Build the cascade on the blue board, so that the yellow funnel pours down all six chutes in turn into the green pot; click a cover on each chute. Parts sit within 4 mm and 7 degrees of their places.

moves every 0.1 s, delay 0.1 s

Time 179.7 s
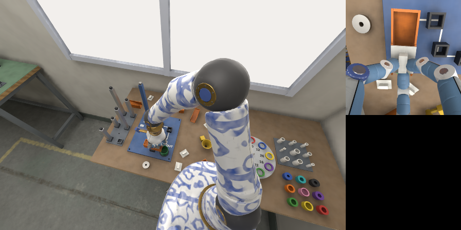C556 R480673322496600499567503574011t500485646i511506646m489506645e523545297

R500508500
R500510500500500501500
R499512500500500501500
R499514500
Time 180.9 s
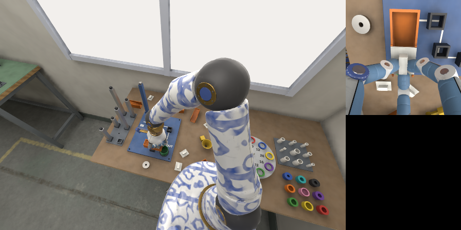C556 R480673322495600499567504574011t500486646i511507646m489506645e523544297

R500495500500500499500i493496496m505497498
hold
R500499500
hold
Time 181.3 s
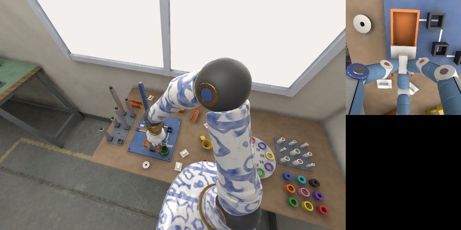C556 R480672322496600499567503574010t500485646i510507646m489506645e523544297

hold
R500501500
R500503500
hold
hold
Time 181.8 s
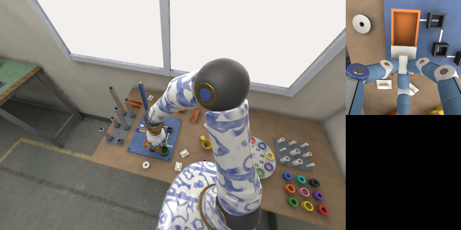C556 R479673322496600499567504574010t500485646i510507646m489506645e523544297

Ri494495496
hold
Rt500504498i496496498m503498499
Rt500501499i498499499m501499499
Rt500499500i500501500m499500500
Rt500499500i501501500m499501500
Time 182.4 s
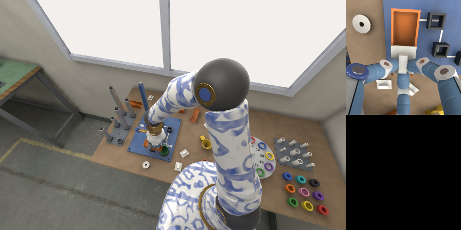C556 R479673322496600499567503574012t500484646i511507646m489506645e523545297

Rt500498500i502501500m498501500
Rt500498500i502501500m498502500
Rt500495500i506503500m495503500
Rt500493500i508504500m493504500
